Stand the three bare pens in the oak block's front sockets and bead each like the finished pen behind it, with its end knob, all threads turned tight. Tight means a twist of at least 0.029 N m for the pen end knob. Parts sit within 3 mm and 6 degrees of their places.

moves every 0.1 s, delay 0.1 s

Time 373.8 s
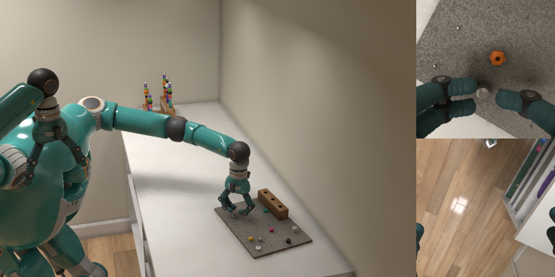C525 R401649517500600500571500571126t500425646i512574647m488574647e355628472 L523733592500600500583500445017t500518630i512484631m488484630e472678646

L497514496
L499515498
L500510500
hold
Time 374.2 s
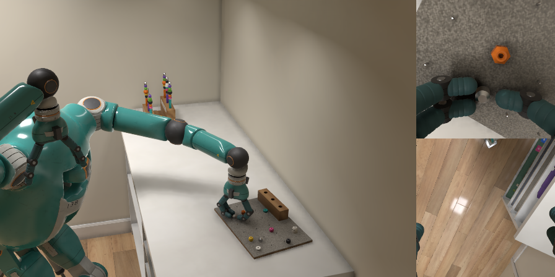C525 R401649517500600500571500571126t500425646i512574647m488574647e355628472 L522739590500600500583500445017t500518630i512484631m488484630e471681645

L500502501500500501500t500496500i500504500m500504500
Li500505500m500505500
Lt500496500i500505500
Lt500496500i500505500m500505500
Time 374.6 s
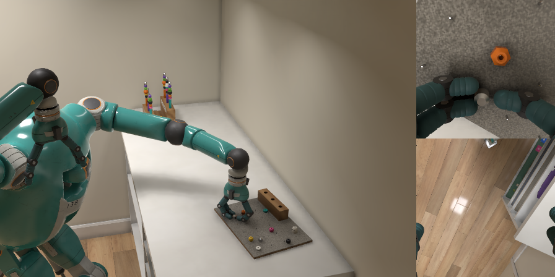C525 R401649517500600500571500571126t500425646i512574647m488574647e355628472 L522739590500600500583500445012t500515629i512486630m488486631e471681645

Li500505500m500505500
Lt500497500i500505500m500505500
Lt500502500i500505500m500499500
Lt500499499i500501499m500501499
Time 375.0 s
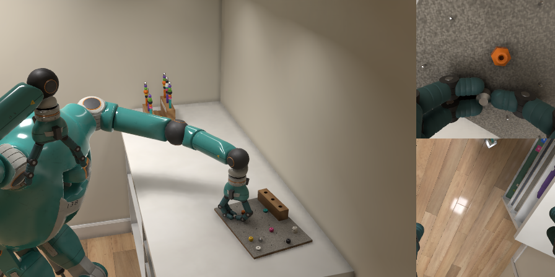C525 R401649517500600500571500571126t500425646i512574647m488574647e355628472 L522739590500600500583500445005t500513629i512491631m488490631e471681645

Lt500497498m500502498
hold
Li500501499m500503499
hold
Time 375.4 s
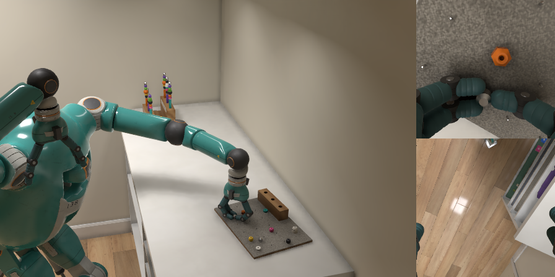C525 R401649517500600500571500571126t500425646i512574647m488574647e355628472 L522739590500600500583500445005t500513629i512491630m488490630e471681645

hold
L500492500
L500481500
L499467503500498500500
